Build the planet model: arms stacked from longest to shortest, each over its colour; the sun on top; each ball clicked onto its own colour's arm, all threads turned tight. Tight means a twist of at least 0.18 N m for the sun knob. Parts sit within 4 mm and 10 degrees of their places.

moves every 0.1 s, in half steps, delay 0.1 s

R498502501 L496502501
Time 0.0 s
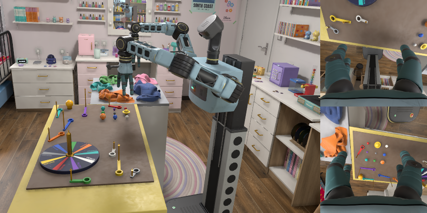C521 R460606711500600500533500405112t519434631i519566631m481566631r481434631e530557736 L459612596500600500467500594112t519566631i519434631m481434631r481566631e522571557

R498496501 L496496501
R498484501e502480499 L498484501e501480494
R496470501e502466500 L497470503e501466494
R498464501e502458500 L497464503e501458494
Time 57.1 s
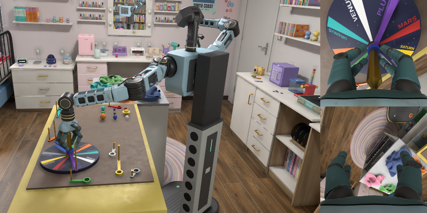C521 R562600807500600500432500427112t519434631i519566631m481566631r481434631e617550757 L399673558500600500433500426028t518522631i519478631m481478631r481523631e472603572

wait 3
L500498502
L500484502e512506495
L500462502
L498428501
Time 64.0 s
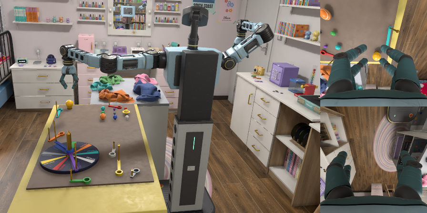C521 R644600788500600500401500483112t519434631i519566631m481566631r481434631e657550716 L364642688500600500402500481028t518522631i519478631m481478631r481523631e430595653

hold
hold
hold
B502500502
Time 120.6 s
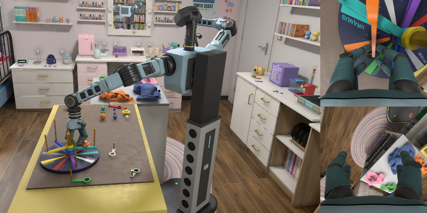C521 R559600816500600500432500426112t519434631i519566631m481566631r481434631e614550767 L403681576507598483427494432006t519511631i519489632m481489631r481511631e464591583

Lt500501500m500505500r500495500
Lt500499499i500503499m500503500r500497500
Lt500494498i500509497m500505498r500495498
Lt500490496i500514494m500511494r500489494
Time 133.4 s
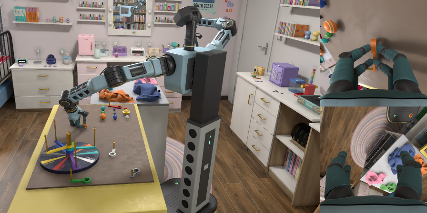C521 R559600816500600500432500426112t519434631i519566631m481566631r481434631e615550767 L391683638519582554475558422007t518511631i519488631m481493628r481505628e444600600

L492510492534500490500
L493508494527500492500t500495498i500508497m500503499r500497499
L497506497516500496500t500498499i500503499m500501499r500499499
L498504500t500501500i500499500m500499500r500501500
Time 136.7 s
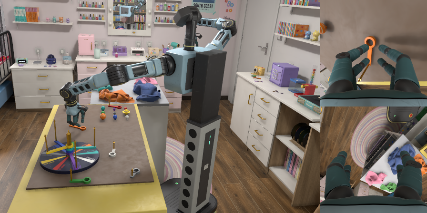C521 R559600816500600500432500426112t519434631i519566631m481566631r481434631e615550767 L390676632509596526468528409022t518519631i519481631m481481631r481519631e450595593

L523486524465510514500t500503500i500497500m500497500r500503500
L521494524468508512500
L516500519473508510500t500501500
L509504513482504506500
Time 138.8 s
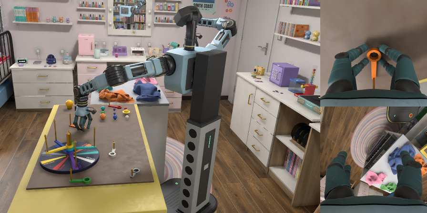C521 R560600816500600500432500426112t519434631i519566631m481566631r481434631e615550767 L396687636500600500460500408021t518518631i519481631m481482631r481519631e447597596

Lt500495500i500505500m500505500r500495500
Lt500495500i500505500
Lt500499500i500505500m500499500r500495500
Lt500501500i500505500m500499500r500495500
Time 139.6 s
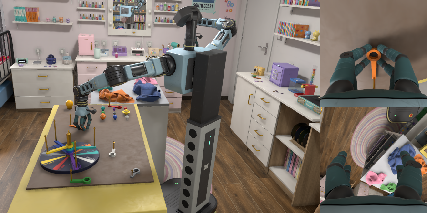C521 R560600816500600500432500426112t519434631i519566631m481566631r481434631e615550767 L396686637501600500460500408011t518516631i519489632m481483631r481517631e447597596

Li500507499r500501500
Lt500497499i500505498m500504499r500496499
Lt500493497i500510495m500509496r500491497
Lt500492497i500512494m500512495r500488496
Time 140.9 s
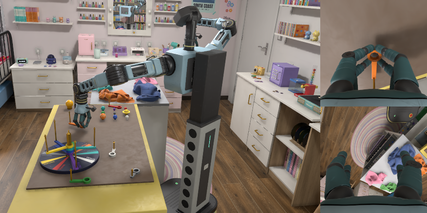C521 R559600816500600500432500426112t519434631i519566631m481566631r481434631e615550767 L395678635500600500458500409000t519511629i519494630m481488630r481516630e450594593

L504414412500556500500e567474447
L505434384500574500500
L505448369500584500500
L507456361498588500500
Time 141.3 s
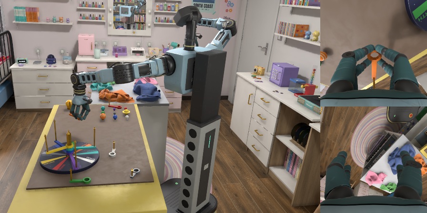C521 R559600816500600500432500426112t519434631i519566631m481566631r481434631e615550767 L396663620500600500430500429000t519511629i519494630m481488630r481516631e461590585

L505456361498590500500
L505456359498590500500
L507458359498590500500e549490479
L507458359498592500500e539500483
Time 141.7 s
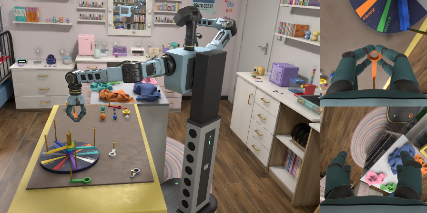C521 R559600816500600500432500426112t519434631i519566631m481566631r481434631e615550767 L397655594500600500403500475000t519511629i519494630m481488630r481516631e470587580

L507460361500590500500
L505468367500588500500
L505478377498580501500
L504490404498564501500
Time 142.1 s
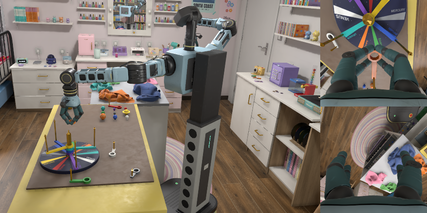C521 R559600816500600500432500426112t519434631i519566631m481566631r481434631e614550767 L398648570500600501404500529000t519511629i519494630m481488630r481516631e472587579

L503498433498544501500
L499502463498526500500
hold
L497502495498506500500
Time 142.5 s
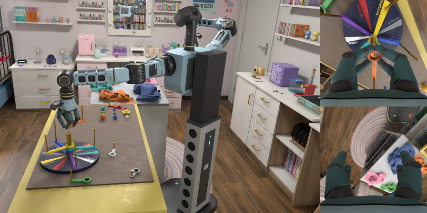C521 R559600816500600500432500426112t519434631i519566631m481566631r481434631e614550768 L399647558500600501415500553000t519511629i519494630m481488630r481516631e470588580

L498502500498502501500
hold
L500502502
hold
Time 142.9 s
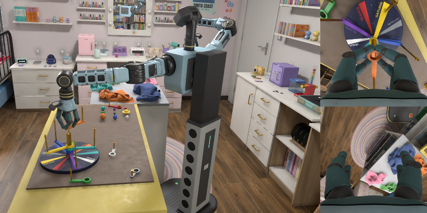C521 R559600816500600500432500426112t519434631i519566631m481566631r481434631e614550767 L399648558500600500416500554000t519511629i519494630m481488630r481516631e471588580

hold
hold
L500514502
L500528502
L500546502
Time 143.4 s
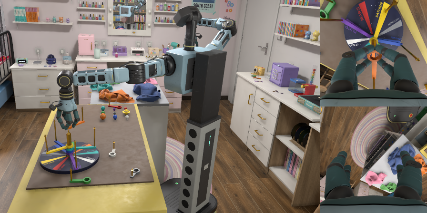C521 R559600816500600500432500426112t519434631i519566631m481566631r481434631e614550767 L399649558500600500416500554000t519511629i519494630m481488630r481516631e471588580

L500558500
L500568500
L500570502e500520498
L499566504
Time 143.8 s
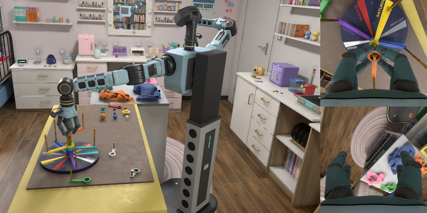C521 R559600816500600500432500426112t519434631i519566631m481566631r481434631e614550767 L399659557500600500416500554000t519510629i519494630m481488630r481516631e469590580

L499556504
L499542504
L499532504
hold
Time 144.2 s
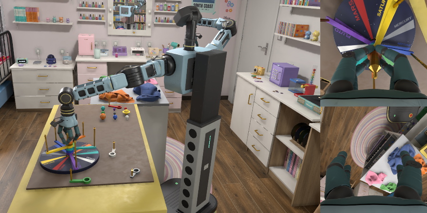C521 R559600816500600500432500426112t519434631i519566631m481566631r481434631e614550768 L399668557500600500416500554000t519510629i519494630m481488630r481516631e468593581

hold
hold
hold
L500502502
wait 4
Lt500499500i500504498m500505498r500492498
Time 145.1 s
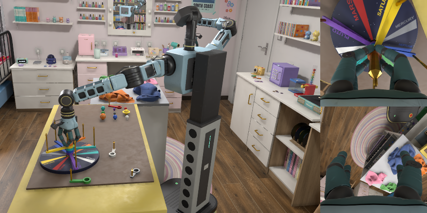C521 R559600816500600500432500426112t519434631i519566631m481566631r481434631e614550768 L399669557500600500416500554000t519510629i519494630m481488630r481516631e468593581

Lt500505501i500494500m500498500r500499499
Lt500510501i500485501m500491501r500505500
Lt499511501i500484501m500490501r500506500
Lt499509501i500485501m500491501r500506501
Lt500504501i500493501m500496501r500503501
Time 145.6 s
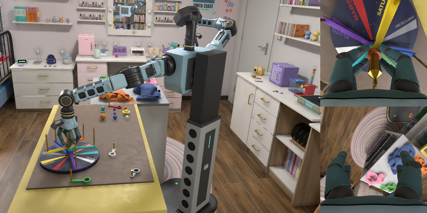C521 R559600816500600500432500426112t519434631i519566631m481566631r481434631e615550767 L399670557500600500416500554026t518521631i519479631m481479631r481521631e468593581

Lt500501500i500498500m500499500
Li500501500
Lt500499500
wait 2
L498500501
L498484501
L499462504
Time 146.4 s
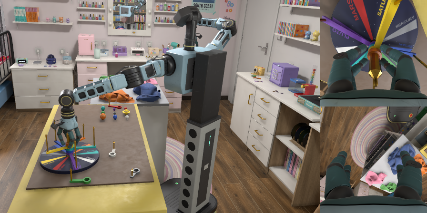C521 R559600816500600500432500426112t519434631i519566631m481566631r481434631e614550767 L399669557500600500416500554028t519522631i519478631m481478631r481523631e468593581

L500428506
L501396513
L505382536500506498500
L512388567500514498500e549474486
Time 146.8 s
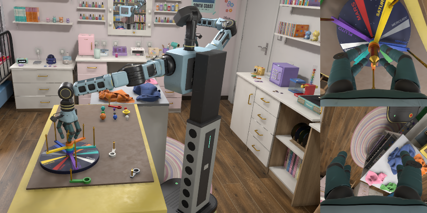C521 R559600816500600500432500426112t519434631i519566631m481566631r481434631e614550767 L399656558499600500416500554028t519522631i519478631m481478631r481523631e472588580

L519418604500524498500
L524452630500528500500
L530486646500532498500
L531508653502534499500
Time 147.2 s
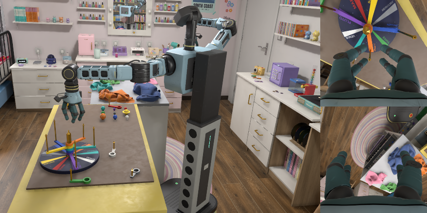C521 R559600816500600500432500426112t519434631i519566631m481566631r481434631e614550768 L403642576499600499424500565028t519522631i519478631m481478631r481523631e478585578

L530524654502534499500e520502495
L530530656502534499500e502508499
L530534656502534499500e489512501
L530536654502534499500
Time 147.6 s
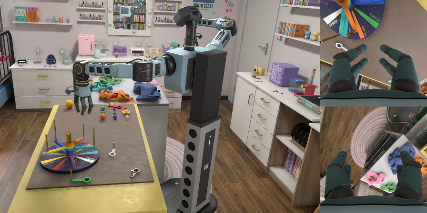C521 R559600816500600500432500426112t519434631i519566631m481566631r481434631e614550768 L409645603499600499439501579028t519522631i519478631m481478631r481523631e478585578

L530536654502534499500
L530536654502534499500
L530534654502534499500
L530536654502534499500
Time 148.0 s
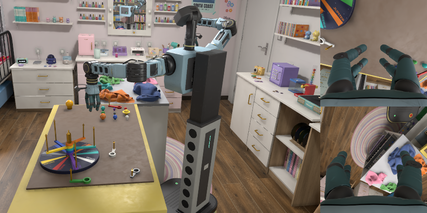C521 R559600816500600500432500426112t519434631i519566631m481566631r481434631e615550767 L414651629499600499456501590028t519522631i519478631m481478631r481523631e468587581

L532536655502534499500
L530536654502532499500
L531534653502532499500
L531534653502534499500
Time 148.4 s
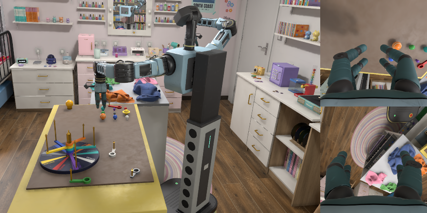C521 R559600816500600500432500426112t519434631i519566631m481566631r481434631e615550767 L420656655500600499475501597028t519522631i519478631m481478631r481523631e451592592

L531534653502534499500
L530536654502534500500
L530536654502534500500e432544619
L530536654502534500500e443536626
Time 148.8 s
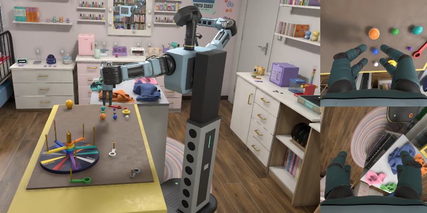C521 R559600816500600500432500426112t519434631i519566631m481566631r481434631e615550767 L426662682500600499495501600028t519522631i519478631m481478631r481523631e436601612

L530534654502534500500
L531534653502532500500
L530536646502532500500
L527538637502530500500
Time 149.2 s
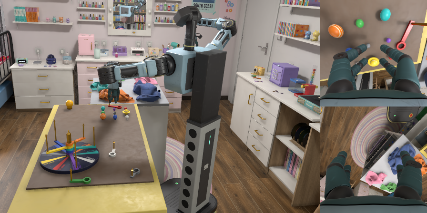C521 R559600816500600500432500426112t519434631i519566631m481566631r481434631e615550767 L431668708500600499515501599028t519522631i519478631m481478631r481523631e430607637

L522538609502524500500
L515534578502518500500
L507524545
L502514523
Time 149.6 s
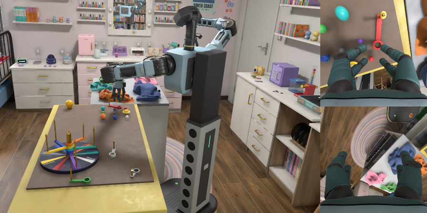C521 R560600817500600500432500426112t519434631i519566631m481566631r481434631e615550767 L435673726500600499529501596028t519522631i519478631m481478631r481523631e431611653

L499508510502502500500
hold
hold
hold
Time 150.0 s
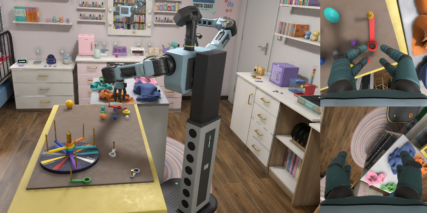C521 R560600816500600500432500426112t519434631i519566631m481566631r481434631e615550767 L436674728500600500530500595028t519522631i519478631m481478631r481523631e431611653

L496518501
L494536499500498500500
L492554498
L494560499
L496556499
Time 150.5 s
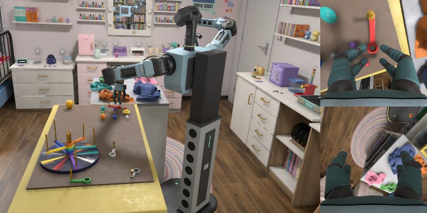C521 R560600816500600500432500426112t519434631i519566631m481566631r481434631e615550767 L435680728500600500530500596028t519522631i519478631m481478631r481523631e432614654

L498544501
L498528501
hold
hold
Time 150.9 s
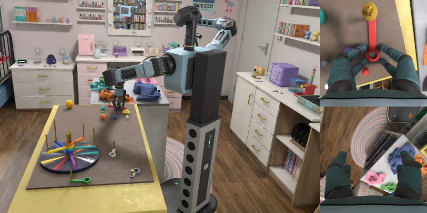C521 R560600816500600500432500426112t519434631i519566631m481566631r481434631e615550767 L435687728500600500530500596028t519522631i519478631m481478631r481522631e433616654

Lt500495500i500505500m500505500r500495500
hold
Lt500495500i500505500m500505500r500494500
Lt500495500i500505500m500505500r500494500
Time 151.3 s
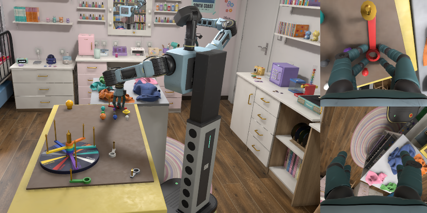C521 R560600816500600500432500426112t519434631i519566631m481566631r481434631e615550767 L435687728500600500530500596019t519517631i519482631m481482631r481520631e433616654

Lt500495500i500505500m500505500r500494500
Lt500495500i500505500m500505500r500494500
Lt500499500i500505500m500501500r500494500
Lt500497499i500504499m500504499r500495498
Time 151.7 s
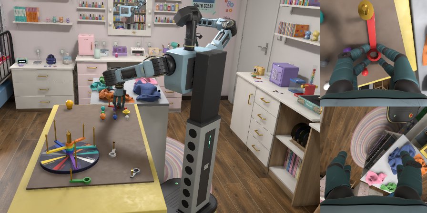C521 R560600816500600500432500426112t519434631i519566631m481566631r481434631e615550767 L435686728500600501529499596012t519513632i519485632m481485632r481517632e433616654

Lt500494497i500508496m500509496r500490496
Lt500492497i500511495m500513495r500487495
Lt500492497r500489496
Lm500510496r500492497
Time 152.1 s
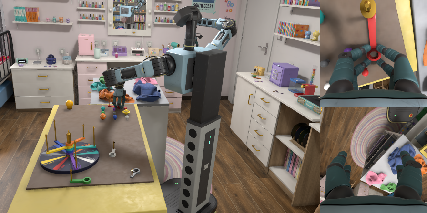C521 R560600816500600500432500426112t519434631i519566631m481566631r481434631e615550767 L435687728500600500530500596009t519513631i519487631m481488630r481513630e433616654

Lr500494497
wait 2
L496488501
L496466501
L496436501t499494498i500509497m500506498r500497499
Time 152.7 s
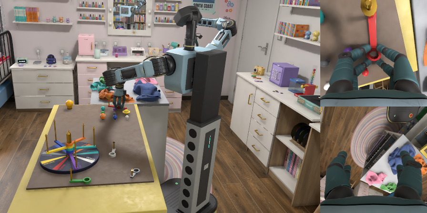C521 R560600816500600500432500426112t519434631i519566631m481566631r481434631e615550767 L435686728500600500530500596009t519512631i519487631m481489630r481512630e433615654

L498420500t499495498i500507497m500503499r500499500
L500424500i500508497m500504499r500498500
L498440501t499494497i500509496m500506498r500497499
L498466501t499493497i500510496m500507497r500495498
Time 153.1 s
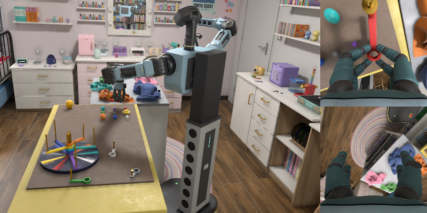C521 R560600816500600500432500426112t519434631i519566631m481566631r481434631e615550767 L435672727500600500530500596010t519513631i519487631m481488630r481513630e431610653

Lt499492497
hold
hold
hold
hold
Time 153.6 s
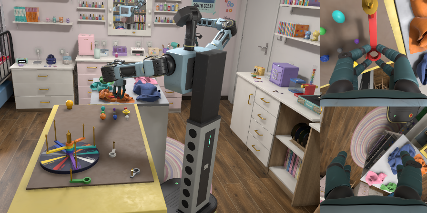C521 R560600816500600500432500426112t519434631i519566631m481566631r481434631e615550767 L435669727500600500530500596009t519513631i519487630m481489630r481512630e431609653

hold
L496506501
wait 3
B500500501
B499502508
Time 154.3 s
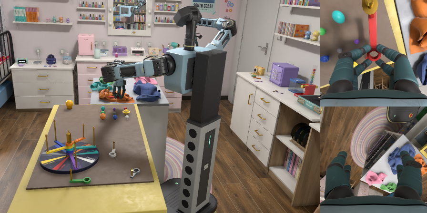C521 R559600816500600500432500426112t519434631i519566631m481566631r481434631e615550767 L435669727500600500529500596009t519513631i519487630m481489630r481512630e431609652

B497504520
Li501511495m501507497r501496499 B495507535
B493509548
B491511559
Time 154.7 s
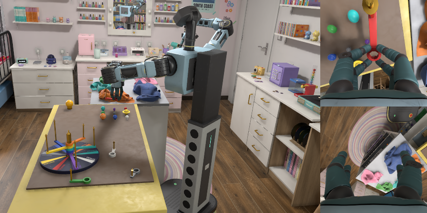C521 R546600814500600500440500420112t519434631i519566631m481566631r481434631e605550770 L430669713500600500520500598009t519513631i519487630m481489630r481512630e433609638

B490512567
B490513573
B490514574
Li501510496m501506498r501496499 B490514572
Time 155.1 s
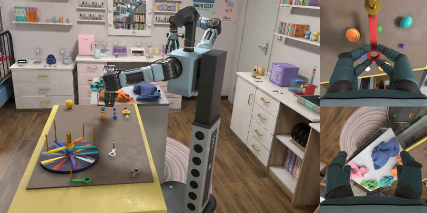C521 R516600802500600500458500409112t519434631i519566631m481566631r481434631e584550772 L424670680500600500499500600009t519513631i519488630m481489630r481512630e443609607

L501500504 B490513567
B491511560
B492509549
B495506536
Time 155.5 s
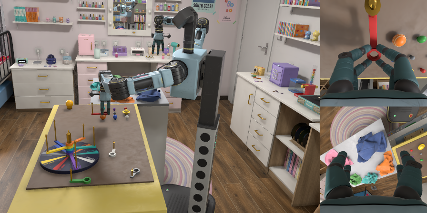C521 R494599788500600500475500403112t519434631i519566631m481566631r481434631e567551771 L426669651500600500481500598009t519513631i519487630m481489630r481512630e457609583

B497504522
hold
hold
hold
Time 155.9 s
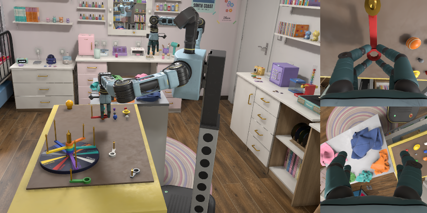C521 R489600784500600500478500402112t519434631i519566631m481566631r481434631e563551770 L426670645500600500478500597009t519513631i519487630m481489630r481512630e460609579

hold
hold
hold
hold
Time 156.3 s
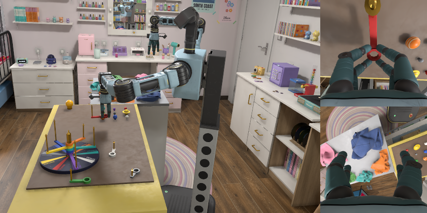C521 R489600784500600500478500402112t519434631i519566631m481566631r481434631e563551770 L426669645500600500478500597009t519513631i519487630m481489630r481512630e460609579

hold
hold
L493496486500494500500
L487488464500486500500
L478476432500474500500i501510496m501506498r501496499
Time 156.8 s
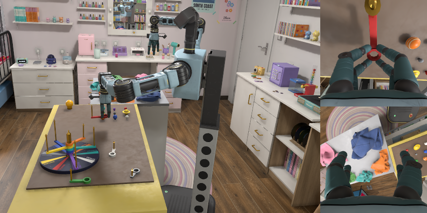C521 R489600785500600500478500402112t519434631i519566631m481566631r481434631e563551770 L426669644500600500476500597009t519513631i519487630m481489630r481512630e461609577

L470468408500466500500i501510496m501506498r501496499
L465462388498458500500i501510496m501506498r501496499
L462458377498454500500i501510496m501506498r501496499
L461456372498452500500i501510496m501506498r501496499
